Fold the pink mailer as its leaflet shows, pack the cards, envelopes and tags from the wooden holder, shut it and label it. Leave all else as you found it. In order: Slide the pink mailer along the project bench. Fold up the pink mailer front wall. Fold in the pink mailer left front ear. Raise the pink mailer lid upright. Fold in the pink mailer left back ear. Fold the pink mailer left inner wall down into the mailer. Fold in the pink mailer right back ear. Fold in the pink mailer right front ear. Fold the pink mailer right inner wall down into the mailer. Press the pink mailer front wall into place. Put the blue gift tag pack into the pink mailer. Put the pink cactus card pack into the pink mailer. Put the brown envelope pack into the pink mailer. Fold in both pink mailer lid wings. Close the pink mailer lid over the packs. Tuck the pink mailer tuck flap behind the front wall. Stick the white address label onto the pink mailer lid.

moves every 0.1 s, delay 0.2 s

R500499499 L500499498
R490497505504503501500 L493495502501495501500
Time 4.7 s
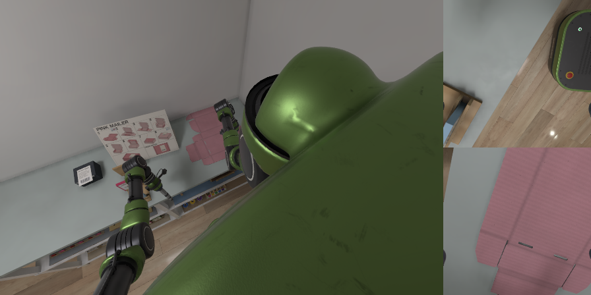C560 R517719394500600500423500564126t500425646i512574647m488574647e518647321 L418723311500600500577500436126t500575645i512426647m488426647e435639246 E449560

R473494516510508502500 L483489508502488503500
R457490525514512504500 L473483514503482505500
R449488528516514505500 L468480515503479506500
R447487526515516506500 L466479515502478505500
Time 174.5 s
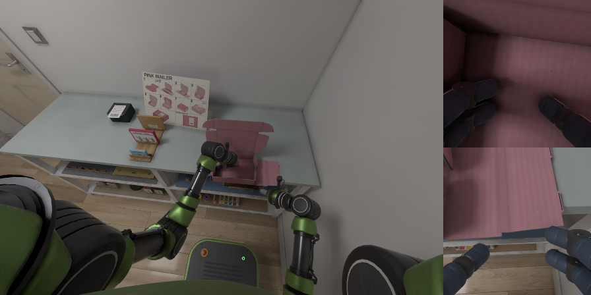C554 R563691321517579560599488488049t500466645i512533647m488533647e546653205 L507692356496596526600505495037t500528646i512474647m488473647e455657268 E507554

R539521519511498485500
R530511519509498490500
R516505512 Lt500517502
hold
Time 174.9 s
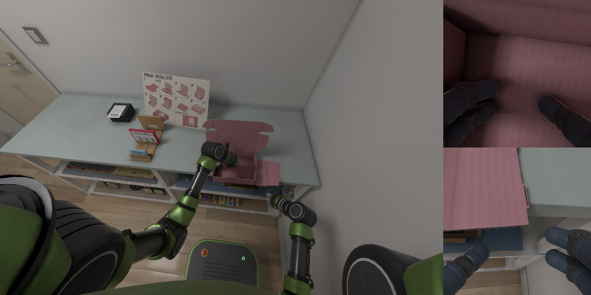C554 R575700324532567567594469485049t500466645i512533647m488533647e544652203 L507692356496596526600505495037t500528646i512474647m488473647e455657268 E507554

hold
hold
R502492506499499499500
R503482512497497498500
R504470514495495497500
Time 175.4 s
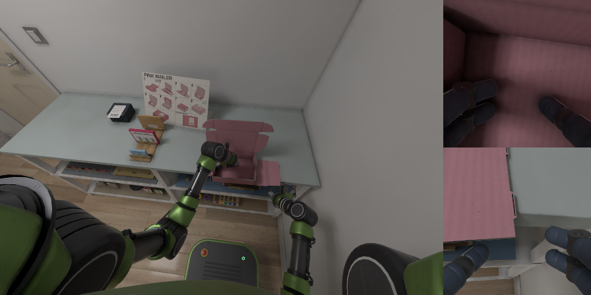C554 R577700325534565568593467485049t500466645i512533647m488533647e544653205 L507692356496596526600505495037t500528646i512474647m488473647e455657268 E507554

R503463511493493497500
R500457509492490499500 Lt500517503m500501500
R495456508492488503500
R490460509493487508500 Lt500516503
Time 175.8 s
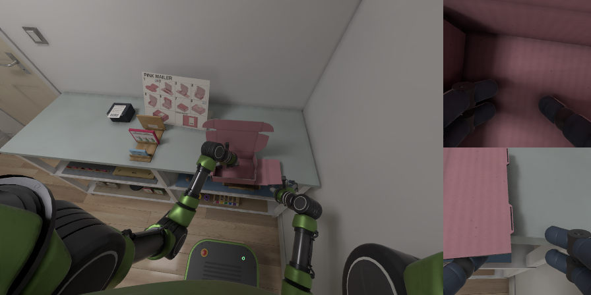C554 R578694328533566567593464490050t500466645i512533647m488533647e546655210 L507692356496596526600505495037t500528646i512474647m488473647e455657268 E507554

R486466509495487513500
R483474510497488516500
R482480509498489519500
R480487509498490520500
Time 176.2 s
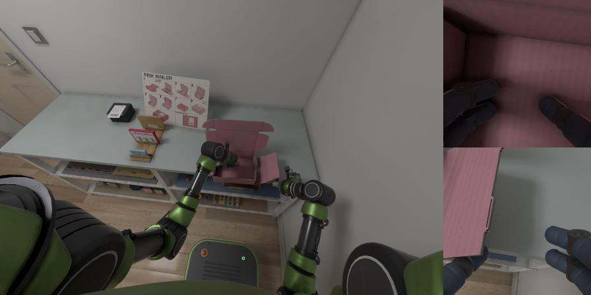C554 R575678331518574565595470508050t500465646i512533647m488533647e549657221 L507692356497596526600505495037t500528646i512474647m488474647e455657267 E507554

R480491508498492522500 Lt500516502
R479495507498494522500
R479498507497495523500
R479500506496497523500 Lt500515502
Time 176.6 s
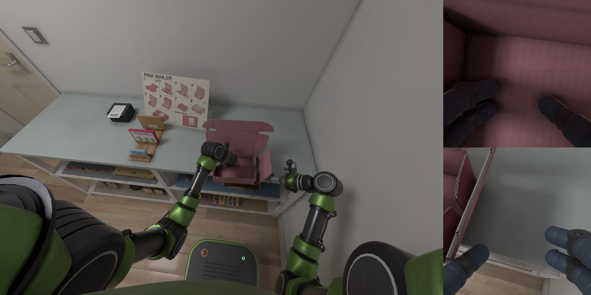C554 R567672333493576564598492520050t500466645i512533647m488533647e553658229 L507692356497596526600505495037t500528646i512474647m488473647e455657267 E507554

R479502506495498522500
R477503505493501520500
R475505504491503518500t500499500
R472506502488506514500 Lt500515503
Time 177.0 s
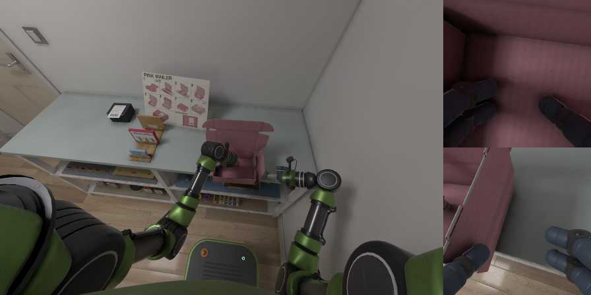C554 R560672335470573561595519524049t500466645i512533647m488533647e555659233 L507692356496596526600505495037t500528645i512474647m488473646e455657267 E507554

R471508501485508509500
R471511501483509503500
R473516502483508497500
R477521503483506491500t500496501 Lt500515503
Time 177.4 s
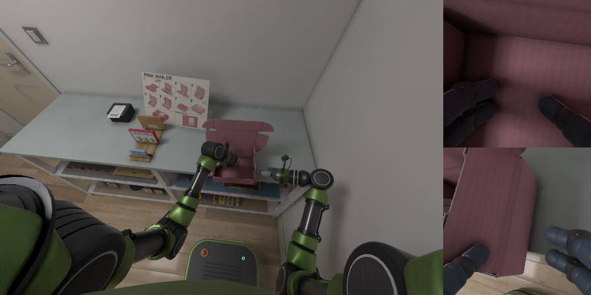C554 R551673336460573555591537517049t500467645i512533647m488533647e555659233 L507692356496596526600505495037t500528645i512474647m488473647e455657267 E507554

R482524503484505487500t500495501
R488526502486504483500t500495501
R495526501488504481500t500496501 Lm500502500
R503525500490503480500
